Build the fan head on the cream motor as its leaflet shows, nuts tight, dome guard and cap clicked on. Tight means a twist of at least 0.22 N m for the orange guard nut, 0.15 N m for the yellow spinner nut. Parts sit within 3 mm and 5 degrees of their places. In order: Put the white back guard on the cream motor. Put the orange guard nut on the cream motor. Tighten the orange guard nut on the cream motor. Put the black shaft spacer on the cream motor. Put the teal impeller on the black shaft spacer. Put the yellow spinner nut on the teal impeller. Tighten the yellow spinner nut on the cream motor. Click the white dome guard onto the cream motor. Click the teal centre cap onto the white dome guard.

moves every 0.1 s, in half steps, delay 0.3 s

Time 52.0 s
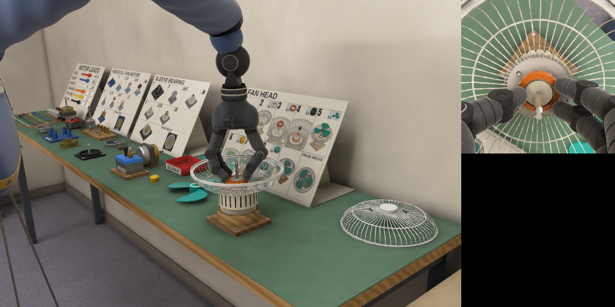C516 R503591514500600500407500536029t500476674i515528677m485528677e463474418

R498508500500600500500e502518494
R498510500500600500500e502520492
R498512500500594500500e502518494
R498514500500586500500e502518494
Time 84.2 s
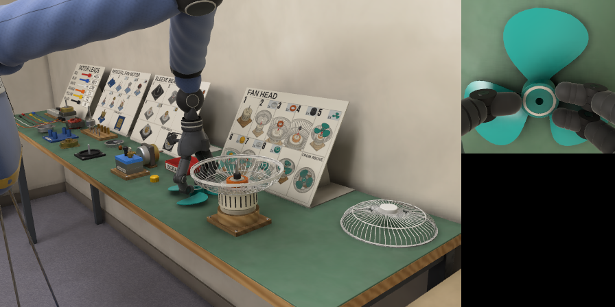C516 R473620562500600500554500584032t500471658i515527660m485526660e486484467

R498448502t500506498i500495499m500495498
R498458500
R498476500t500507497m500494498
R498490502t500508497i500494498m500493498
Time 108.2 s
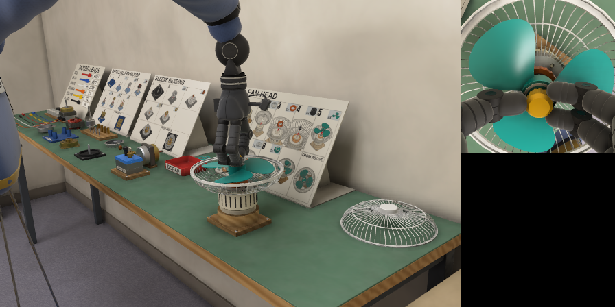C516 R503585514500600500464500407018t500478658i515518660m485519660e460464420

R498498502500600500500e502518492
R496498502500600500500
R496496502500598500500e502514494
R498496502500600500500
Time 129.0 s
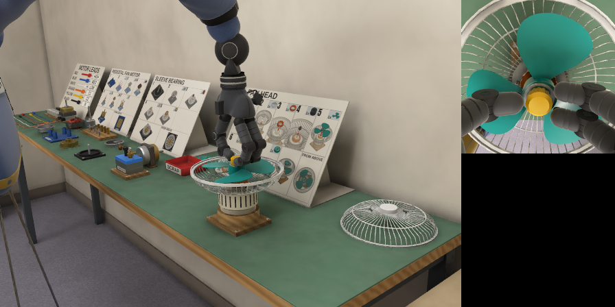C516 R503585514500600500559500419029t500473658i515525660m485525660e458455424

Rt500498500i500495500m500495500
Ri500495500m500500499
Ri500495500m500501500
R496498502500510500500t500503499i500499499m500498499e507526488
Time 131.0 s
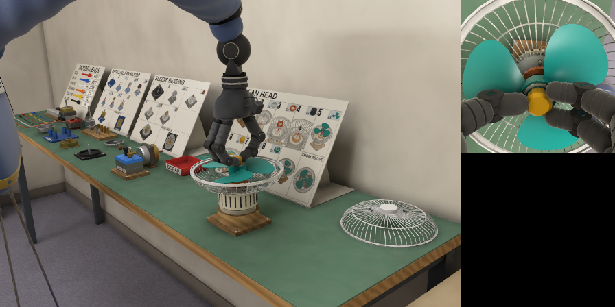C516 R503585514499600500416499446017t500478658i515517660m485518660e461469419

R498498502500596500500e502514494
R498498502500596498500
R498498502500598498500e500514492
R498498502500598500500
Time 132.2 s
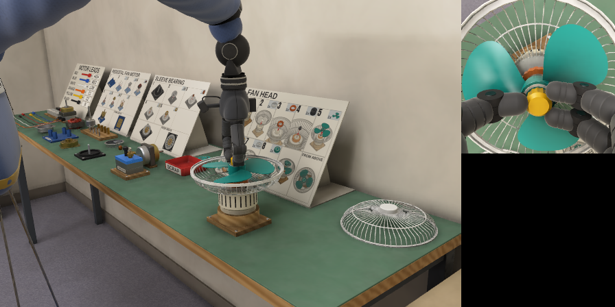C516 R502585514500600501499499600017t500478658i515517660m485518660e462474416

R498498502500580500500e496478506
R498498500498566500500
R498498500498556500500
R500498500500548500500t500513494i500489494m500484492e500506496
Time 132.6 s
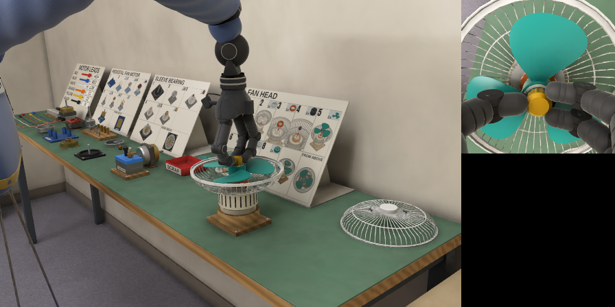C516 R502585514500600501560499580017t500478658i515516660m485518660e462475416

R500498498500536500500
R500496496500520502500i500492495
hold
R500498496
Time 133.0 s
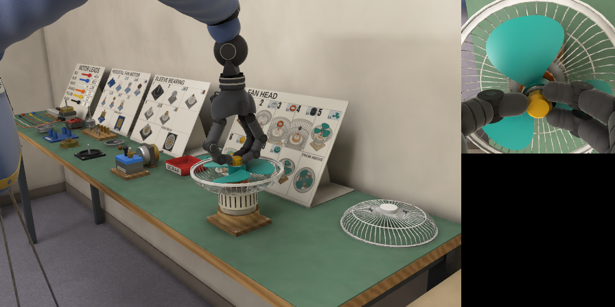C516 R502585514501600501586499551016t500479657i515514660m485520660e462473417

hold
Rt500507497i500496498m500490496
R500496496500500500500t500501500i500499500m500499500
Rt500499500i500501500m500501500
Rt500497500i500503500m500503500
R500498496498500500500t500496500i500504500m500504500
Rt500495500i500509499m500505499
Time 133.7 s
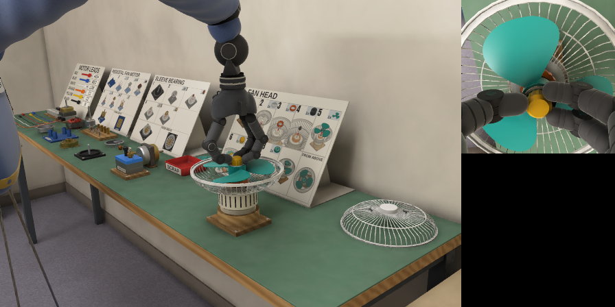C516 R502585514500600501588500547016t500478658i515514660m485520661e462473417

Ri500511500m500503499
Rt500499500i500511500
Rt500501501i500504501
R496490502i500500501
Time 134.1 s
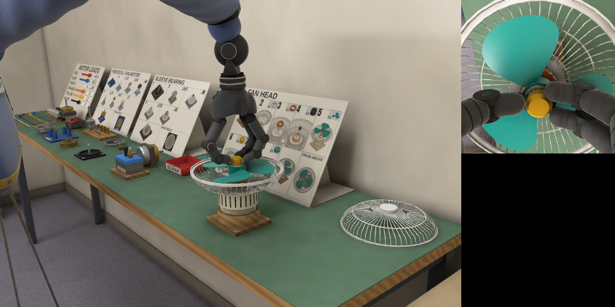C516 R502585514500600500588500547024t500474658i515518660m485524661e462473417

R496480502i500498500
R498468502
R504460500
R518460499t500494500i500506500m500506500
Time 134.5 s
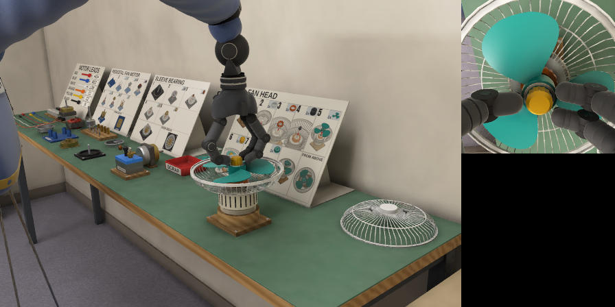C516 R502585513500600500588500547030t500473659i515527660m485525660e462473417

R538470496e500488506
R566482491e507492516
R597494486e519500527
R617506483t500499500e526506537
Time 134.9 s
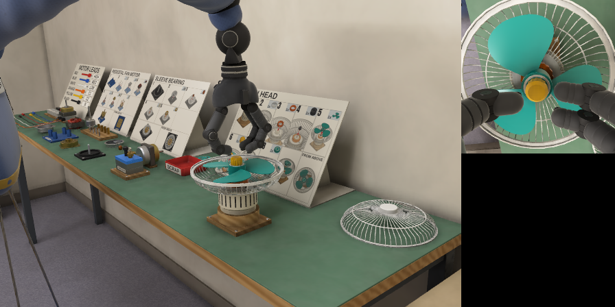C516 R504578513500600500588500547031t500472659i515526660m485526660e461470417

R625514481e532508545
R627518479e536514552
R627520479e538516558
R627526479e541520566
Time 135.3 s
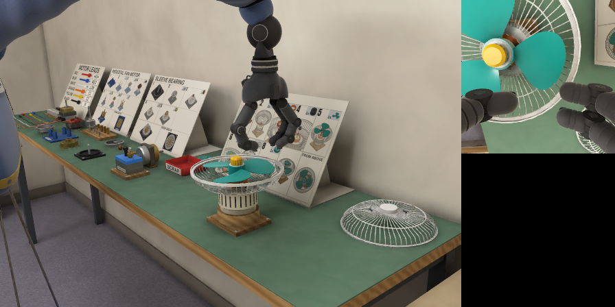C516 R520576511499600500588501547041t500467659i515531660m485531660e464469423

R627528481e543524574
R625530481e547532582
R625536481e548542592
R617540483e548550598
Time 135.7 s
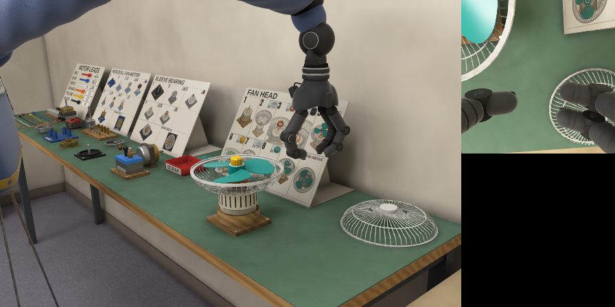C516 R551582506498600500588501547042t500467659i515531660m485531660e472471435

R607546485e546560602
R585546490e536562588
R552542492e525554561
R522528495
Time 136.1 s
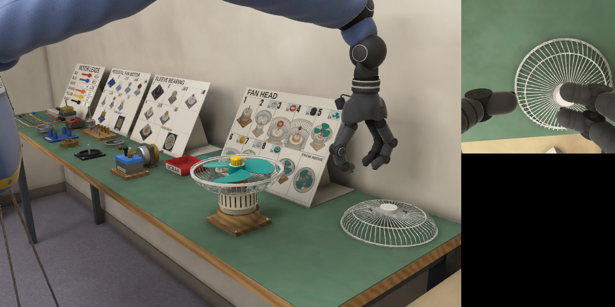C516 R577590503498600500588502547042t500467659i515531660m485531660e481478455

R506510498
hold
hold
hold
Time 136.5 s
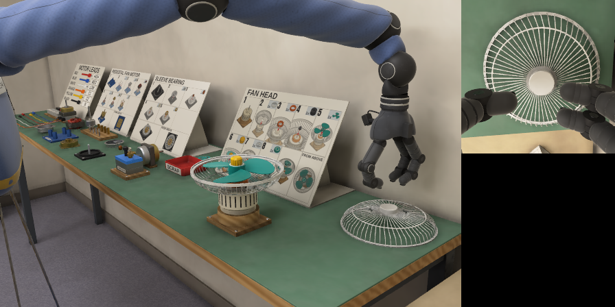C516 R590599501499600500588501547042t500467659i515531660m485531660e487487467

R498520504
R498544504
R496556504
R496548502t500505500i500496500m500496500
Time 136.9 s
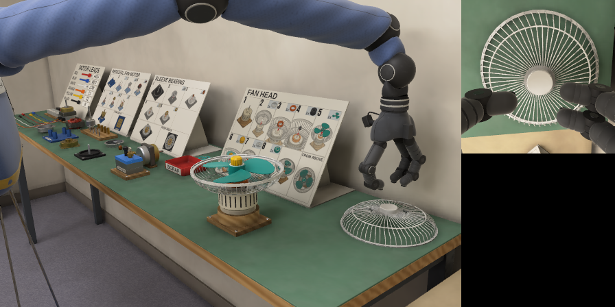C516 R590599501500600500588500547042t500467659i515531660m485531660e487487467

R496534502t500506500i500495500m500495500
R496522502i500495500m500495500
R496510502t500503500i500495500m500495500
Rt500502500i500495500m500495500
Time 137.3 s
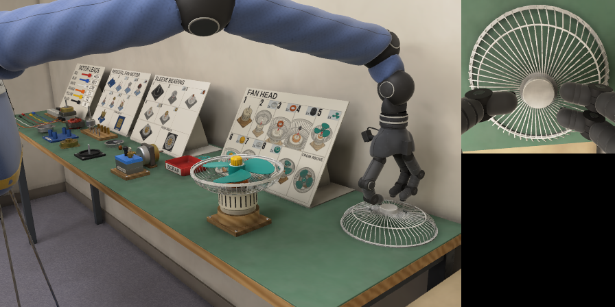C516 R591610501499600500588501547040t500468659i515531660m485531660e488493468

Rt500502500i500495500m500499500
Rt500497500i500499500
Rt500502498i500498498m500497498
Rt500505497i500495498m500494498
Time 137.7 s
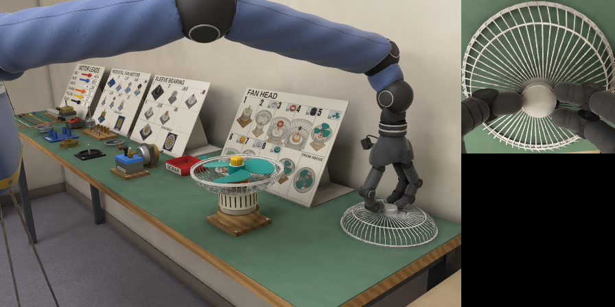C516 R591613501500600500588500547030t500473659i515525660m485526660e488496468

Ri500495498
Rt500506498m500494498
R496494500i500494498m500493498
R496488500
R498478500t500507497
R498460502
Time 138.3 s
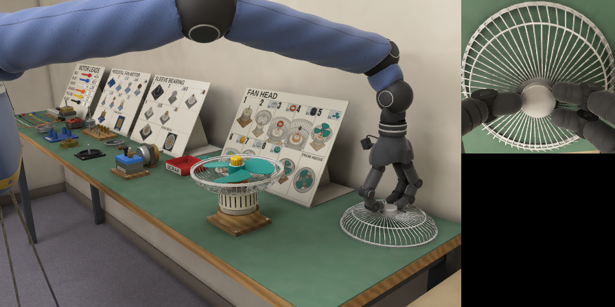C516 R591613501500600500588500547029t500472658i515523660m485525660e488496468

R496448502
R496448502
R496460500t500508496i500494497m500493497
R496474502t500509496i500493497m500492497
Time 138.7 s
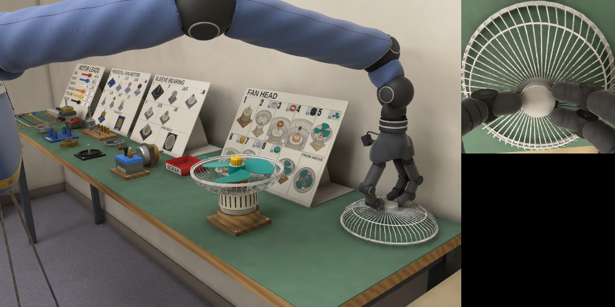C516 R591610501500600500588500547029t500472659i515523660m485525661e488494467

Rt500510495m500492496
hold
hold
R496478500
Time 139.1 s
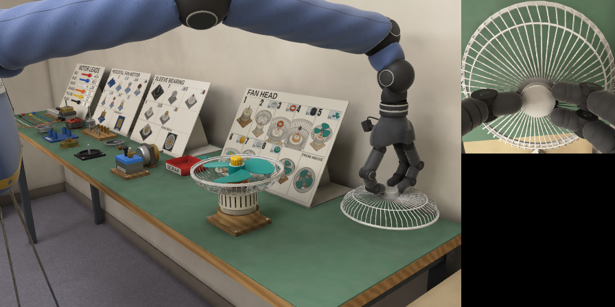C516 R590602501500600500588500547029t500472659i515523660m485525661e487490467

R492456502
R480428503
R464410504
R444402508e476444461
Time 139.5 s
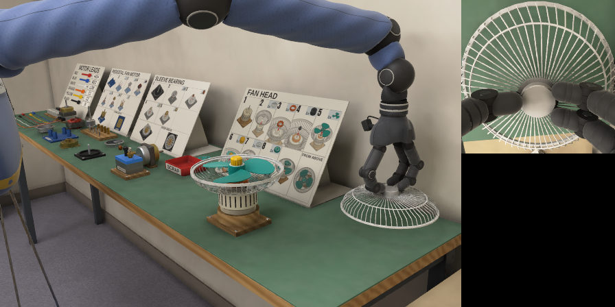C516 R591601501500600500588500547029t500472659i515523660m485525660e487489467

R423408511e468442447
R405420514e463450432
R393432515e463462430
R385444517e461470428
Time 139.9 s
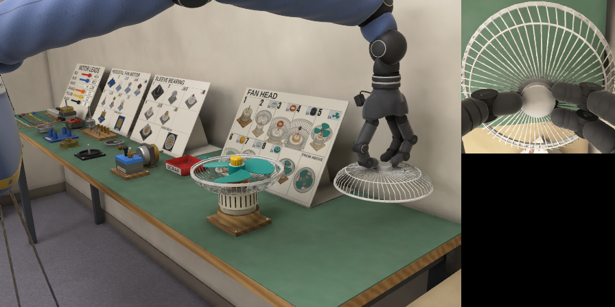C516 R584584502501600500588500547029t500472659i515523660m485525660e483478459

R381456519e463478432
R377464521e463484434
R375470519e465492438
R373478519502500504500e467498441
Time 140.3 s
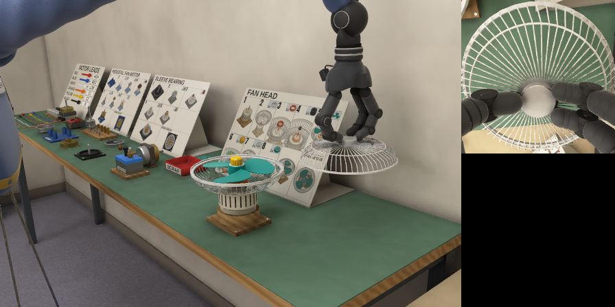C516 R563570505502600500588499547029t500472659i515523660m485525660e473468442

R373482521e468500445
R371488520e472504451
R373496521e476502461
R381506519e471480471
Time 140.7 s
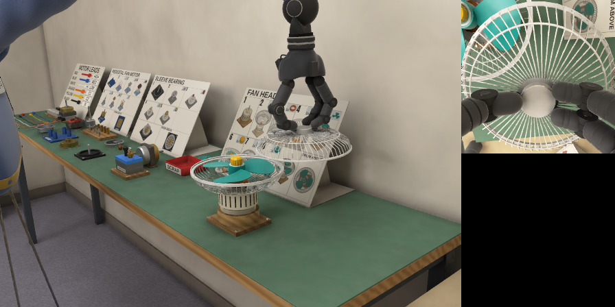C516 R538564508502600500588498547029t500472659i515523660m485525660e465465427

R393516517e469460485
R425524513e480474493
R458532508
R484542503
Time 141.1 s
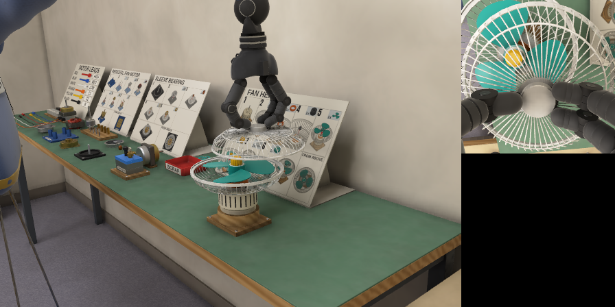C516 R512564512502600500588498547029t500472659i515523660m485525660e458462418

R496542500
R496526500
R496506502
hold
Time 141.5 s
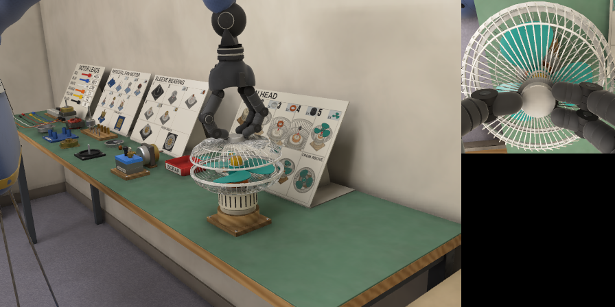C516 R502571513501600500588499547029t500472659i515523660m485525660e456460418

hold
R498502504
R500510504
R500512504
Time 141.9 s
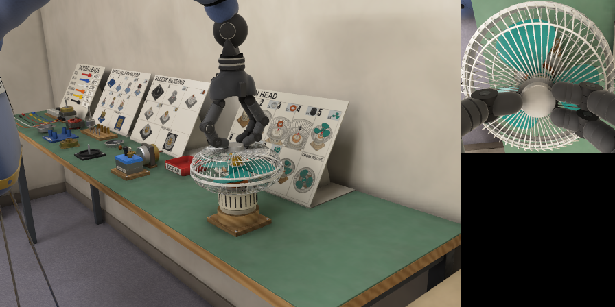C516 R502574513500600500588500547029t500472659i515523660m485525660e457462417

R498512502
R496512502e504506502
R496512500500500498500e502504500
R496516500
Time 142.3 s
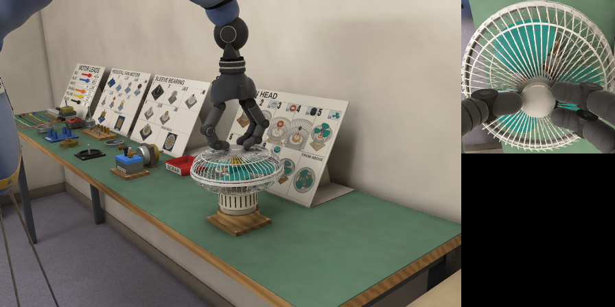C516 R502576514500600500588500547029t500472659i515523660m485525660e458463418

R498522500
hold
hold
R496518500
